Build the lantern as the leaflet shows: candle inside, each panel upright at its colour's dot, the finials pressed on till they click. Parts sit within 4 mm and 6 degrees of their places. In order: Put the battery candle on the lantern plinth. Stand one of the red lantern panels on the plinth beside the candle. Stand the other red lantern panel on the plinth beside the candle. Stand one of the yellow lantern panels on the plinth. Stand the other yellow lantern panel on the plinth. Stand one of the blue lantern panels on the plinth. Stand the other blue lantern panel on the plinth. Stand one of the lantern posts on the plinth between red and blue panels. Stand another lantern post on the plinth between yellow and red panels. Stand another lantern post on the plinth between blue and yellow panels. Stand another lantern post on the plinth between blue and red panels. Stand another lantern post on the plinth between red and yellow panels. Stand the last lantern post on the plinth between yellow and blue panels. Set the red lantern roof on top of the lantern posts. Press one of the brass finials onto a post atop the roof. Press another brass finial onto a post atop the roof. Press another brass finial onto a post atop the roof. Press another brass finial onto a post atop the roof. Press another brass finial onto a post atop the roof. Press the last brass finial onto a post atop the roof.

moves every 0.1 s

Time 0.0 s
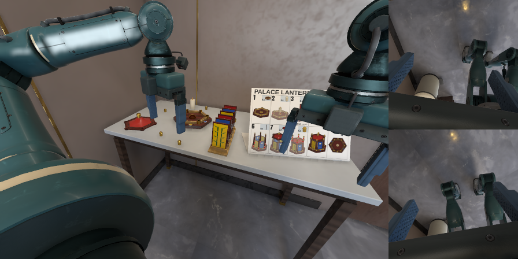C529 R558550304500600500571500430110e593508238 L481546338501600500571500430110e411510316 E545529

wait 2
L499500501
L498501502499499499500
L497502503499498498500e496505499
L496502504499497497500e494506498
L495503505498497496500e494509499
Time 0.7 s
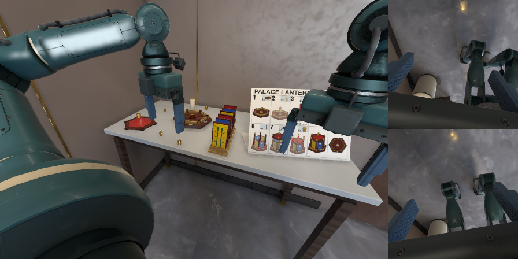C529 R558550304500600500571500430110e593508238 L480546339503600499573497432110e410512316 E545529

L494504506497496496500e493512500
L494506506497496496500e493513500
L494507506497496495500e492515500
L495508507496496494500e493517501
L496509508496496494500
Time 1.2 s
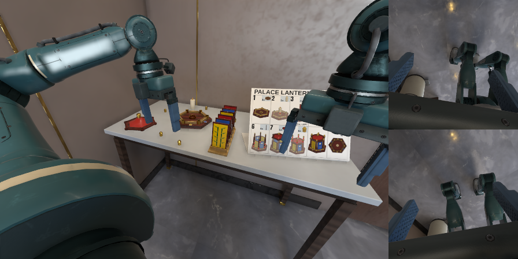C529 R558550304500600500571501430110e593508238 L477550342513599494577486438110e406520316 E545529

L497511508495496494500
L499512508495497494500e496522505
L502513507495498494500e498524507
L505514507495499494500e501524509
L508515507494500494500e503523510
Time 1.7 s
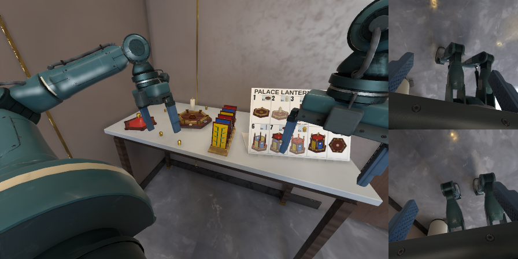C529 R558550304500600500571500430110e593508238 L477556347525596485578471444110e404532318 E545529

L511515506494501495500e506522512
L514514505495501496500e509520514
L516513504496502496500e510519515
L519512504496503497500
L521511503497504498500
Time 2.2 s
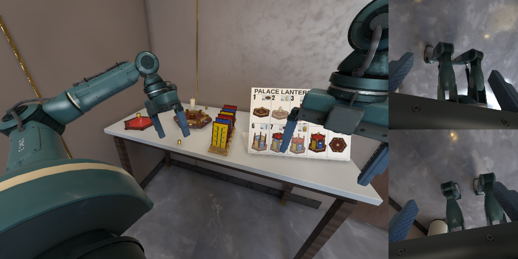C529 R558550304500600500571500430110e593507238 L485563350532591475573460445110e409542326 E545529

L523509503498505499500e518508516
Re500497500 L523507502499505500500e519503516
Re499499500 L523506502500505502500e520498515
L523503503502506503500e522496515
Re500500500 L523501503503506504500e523490515
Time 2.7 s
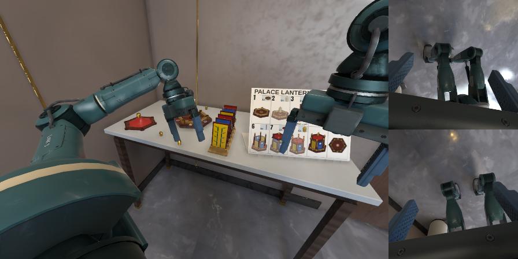C529 R558550304500600500571500430110e593507237 L497567351528591471568460439110e419544334 E545529

L520500503504505504500e520486511
L516498504505504505500e517487509
L514497505505503505500e518483508
L512496506506502506500e516482506
L509494507507501506500e514481504
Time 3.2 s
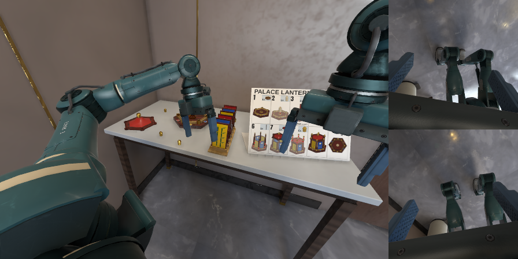C529 R558550304500600500571500430110e593507237 L506566353517596477567472431110e429535339 E545529

L506494508507501506500e512481502
L503493509507500505500e509480500
L501492509507500505500e508480499
L500491509507499505500e507481498
L499491508506499505500e506483497
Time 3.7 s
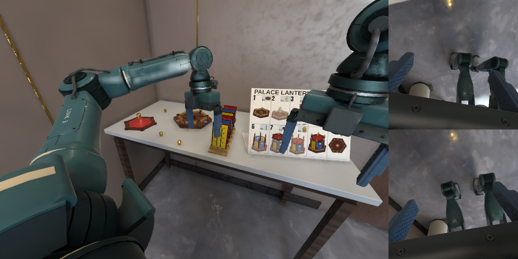C529 R558550304500600500571500430110e593507238 L507562358507599490569488429110e434525339 E545529

L498492508506499504500e505485497
L497493508505499504500e503487497
L497493507504498503500e503488497
L498494505503498502500e502491497
L498496503503499502500e501493497
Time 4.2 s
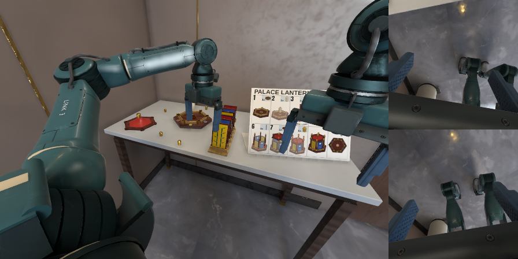C529 R558550304500600500571500430110e593507238 L506558362501600498571498430110e436518338 E545529

L498498502
hold
hold
R500499500
R501495498
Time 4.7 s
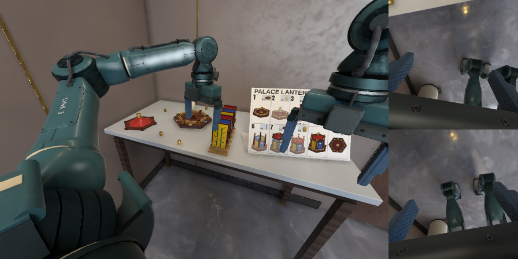C529 R558550304500600500571500430110e593507237 L506558362500600500571500430110e436517337 E545529

R503491494
R510491484
R516493473
R522498464 L501499500
R525503458
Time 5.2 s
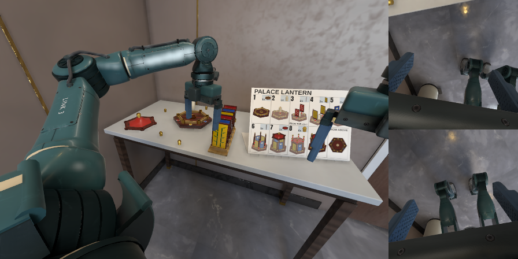C529 R566547291500600501571501430110e600506228 L506558362500600500571500430110e436517337 E545529

R526508456
R526510456e525509457
R526511457e521509456
R526512457e518511455
R526512456
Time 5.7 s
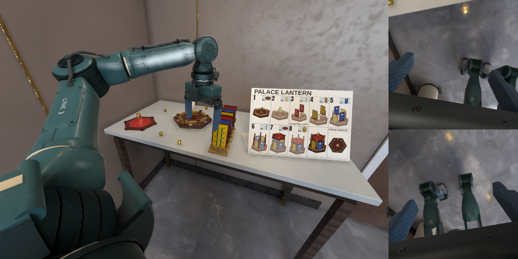C529 R579552270500600501571501430110e613512203 L506558362500600500571500430110e436517337 E545529

R526513456
R525514457499500500500
R524516459
R522519463e501517457
R518521469499500500500e499517463
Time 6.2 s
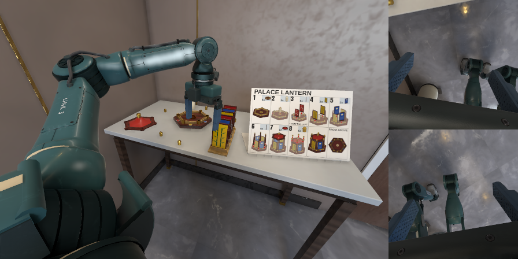C529 R593561246500600501571501430110e618522178 L506558362500600500571500430110e436517337 E545529

R512519480
R506516490
R502509497
hold
R500500500
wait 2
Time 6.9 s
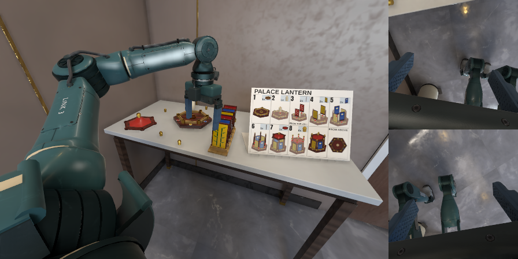C529 R596567242500600500571500430110e618527171 L506557362500600500571500430110e437517337 E545529

B502502500
B505505501
B509509502
B512514503
B515518504
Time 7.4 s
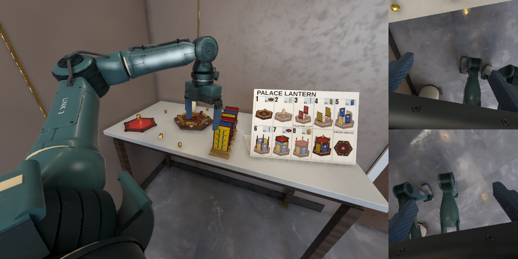C529 R596567242500600500571500430110e618527170 L506557362500600500571500430110e437517336 E545529

B518520505
B522523505
B525527506
B527530506
B529532507
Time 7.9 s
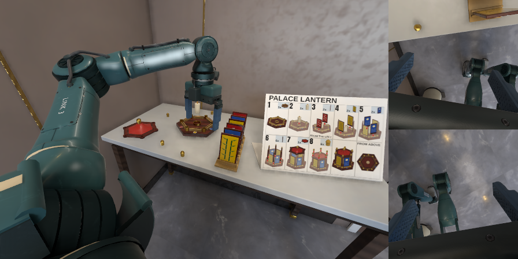C529 R596566242500600500571500430110e618527169 L506557362500600500571500430110e437517335 E545529

B531534507
B532536508
B533537508
B534538508
B535538508
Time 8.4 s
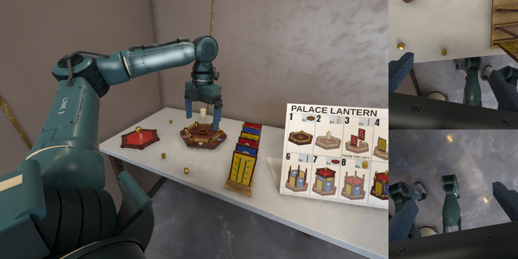C529 R596566242500600500571500430110e618527168 L506557362500600500571500430110e437517335 E545529

B536539509
B536539509
B535538508
B533537508
B532536508
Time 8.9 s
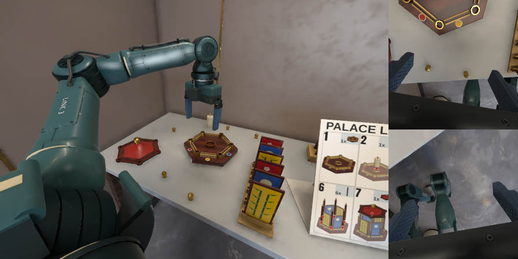C529 R596567242500600500571500430110e618527168 L506557362500600500571500430110e437517335 E545529

B531535508
B529532507
B527529506
B525527506
B522524505
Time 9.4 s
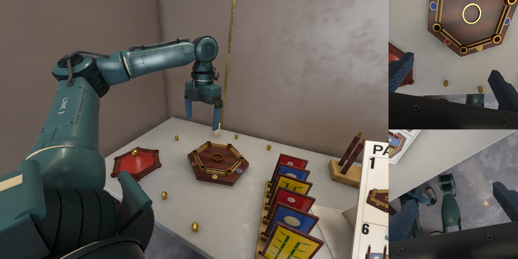C529 R596566242500600500571500430110e618527171 L506557362500600500571500430110e436517337 E545529

B519521504
B516517504
B512514503
B509510502
B505506501
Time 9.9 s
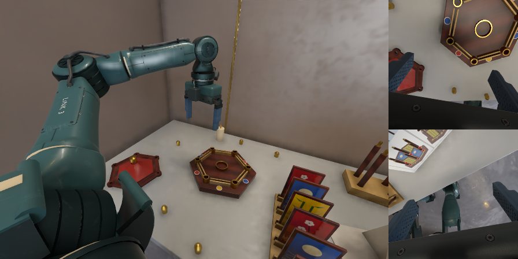C529 R596566242500600500571500430110e618527171 L506558362500600500571500430110e437517337 E545529

hold
hold
hold
hold
L500499501500500500460
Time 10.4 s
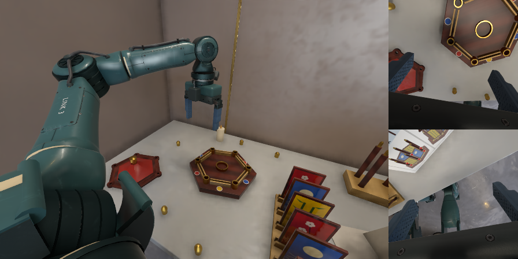C529 R596566242500600500571500430110e618527171 L506557362500600500571500430110e437517337 E545529

L501495502500500500460
L503492505500500500460
L509494516501499499467
L515499528503498497500
L521506537505498496500
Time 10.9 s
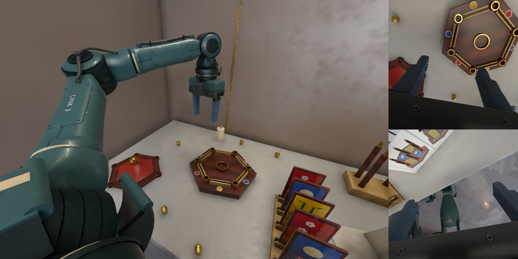C529 R596566242500600500571500430110e618527171 L509555369502600502572500431070e441515338 E545529

L523512542506497494500e522499506
L524517544507496493500
L524518544508496493500
L524520543508496493500
L524521543508496493500
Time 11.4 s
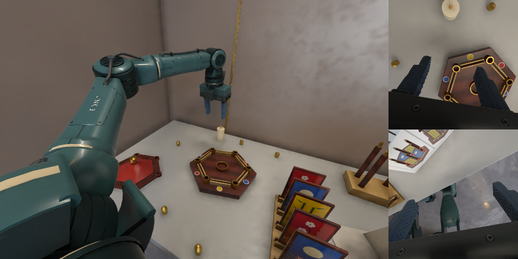C529 R596567242500600500571500430110e618527171 L523565394513598515577499437064e454518342 E545529

L523522543508496494500e526510505
L522523541508497494500e527511505
L519525536507498495500e525515505
L515526529505498496500e522516504
L510522519
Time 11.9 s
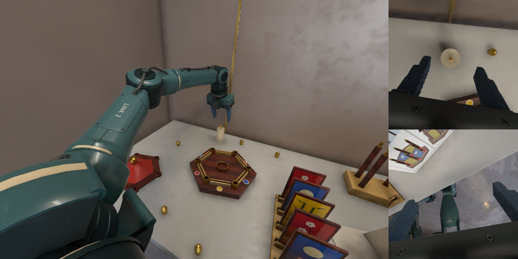C529 R596566242500600500571500430110e618527171 L533578413520594526580500440064e468525345 E545529

L505516509
L502509503
L501504501501500500500
hold
hold
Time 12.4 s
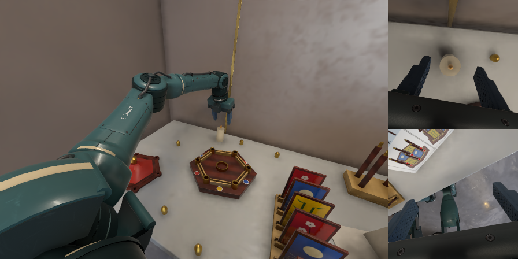C529 R596566242500600500571500430110e618527171 L534581414520594527580500440064e470527345 E545529

L499508500
L499519500
L499530500
L499534500
L499526500
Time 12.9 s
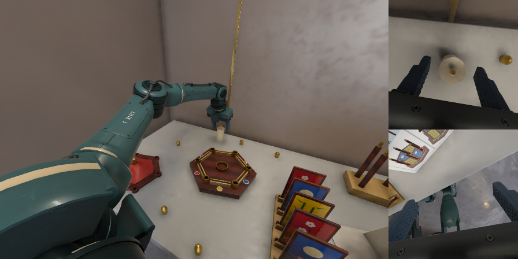C529 R596566242500600500571500430110e618527171 L533594414520594527580500440064e470532346 E545529

L500516500
L500508500
L500504500
L500502500
hold
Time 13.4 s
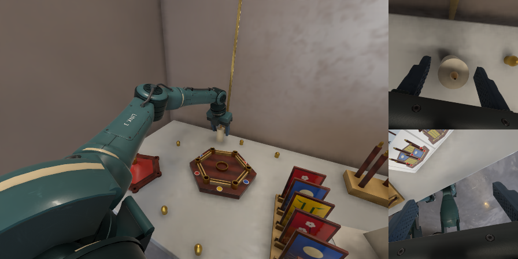C529 R596566242500600500571500430110e618527171 L533597414520594527580500440064e470534347 E545529

hold
L500500500500500500460
L500500500500500500460
L500500500500500500460
L500500500500500500460
L500500500500500500460
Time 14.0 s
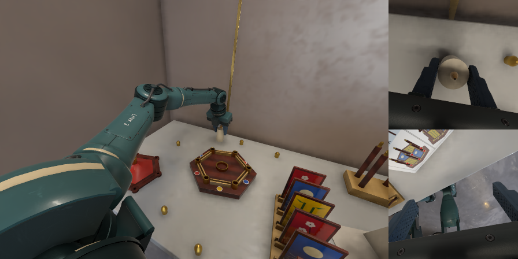C529 R596566242500600500571500430110e618527171 L533597414520594527580500440038e470534347 E545529

L500500500500500500463
hold
hold
L500496500
L500491500
L499480498e497488498
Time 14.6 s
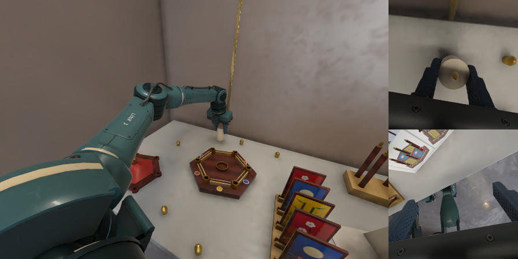C529 R596566242500600500571500430110e618527171 L533595414520594527580500440037e470534347 E545529

L498472495e494482497
L498465486
L497464476
L496470465
L495479457
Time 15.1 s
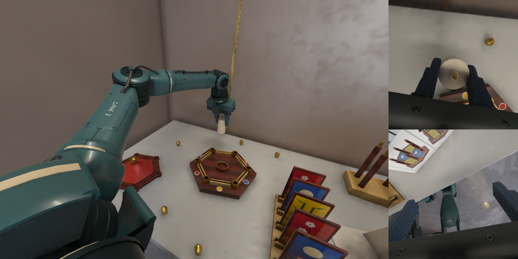C529 R596567242500600500571500430110e618527171 L532578402520594528580500440037e460524345 E545529

L494490453
L494496452
L494501451
L495504451
L494507451
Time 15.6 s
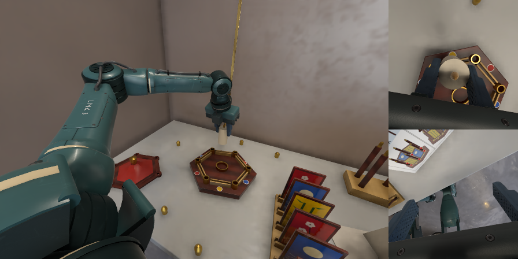C529 R596567242500600500571500430110e618527171 L529577376520594528580500440037e446521342 E545529

L494509452
L495512458500499500500
L496516465
L497517477
L499514488
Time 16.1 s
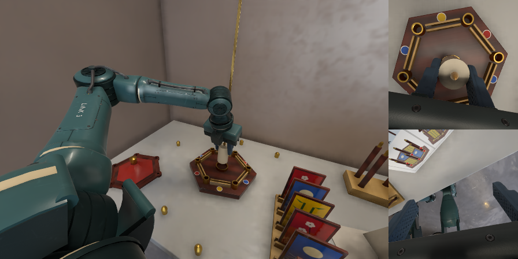C529 R596567242500600500571500430110e618527171 L527584358520594528581500441037e441523341 E545529

L500508496
hold
L500500499
hold
L500500500
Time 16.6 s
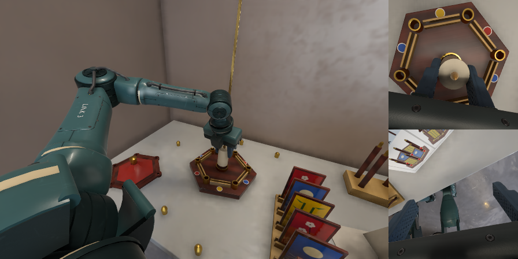C529 R596567242500600500571500430110e618527171 L527585357520594528581500441037e442524342 E545529

L500503500499500500500
L500506500
L500506500
L499504500
L500504500
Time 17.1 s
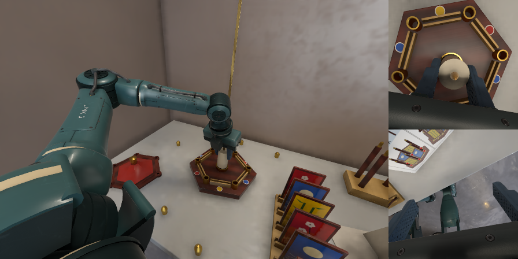C529 R596567242500600500571500430110e618527171 L527588357520594527581500441037e442525342 E545529

L500504500
hold
hold
hold
L500503500
L500506500
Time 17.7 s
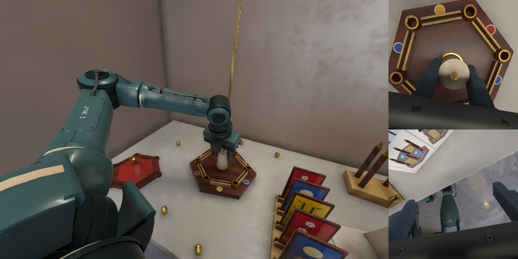C529 R596567242500600500571500430110e618527171 L527590357520594527581500441037e442525342 E545529

L500506500
L500504500500500500519
L500502500
hold
hold
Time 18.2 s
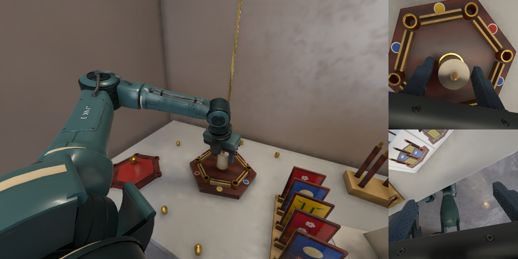C529 R596567242500600500571500430110e618527171 L527591357520594527581500441056e442526342 E545529

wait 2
L500499500
L500495500
L500490500
L500484500
L500480500
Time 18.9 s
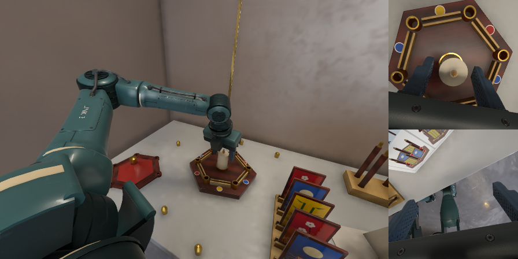C529 R596567242500600500571500430110e618527171 L527587357520594527581499441056e442525342 E545529

L500477500e499489496
L502474499500501500472e501488496
L509472494499505501500
L517473487498510502500
L524477481497518504500
